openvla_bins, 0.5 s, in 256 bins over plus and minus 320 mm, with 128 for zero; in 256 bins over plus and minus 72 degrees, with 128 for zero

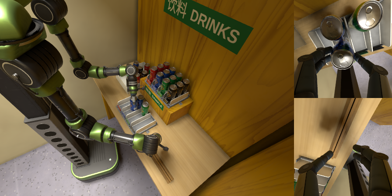R 35 316 886, -7 64 76, -48 65 -59, 49, tips 0 -33 145, 12 32 146, -12 33 146. L -102 14 1080, -6 63 77, 13 77 -62, 49, tips 0 33 145, 12 -33 146, -12 -33 147. Base. Camera 1010, 6 -64 -77

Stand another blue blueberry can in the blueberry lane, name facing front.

128 128 128 128 128 128 100 128 128 128 128 128 128 128 128 128 128 134 136 128 128 128 69 128 128 128 128 129 128 128 128 128 128 128 128
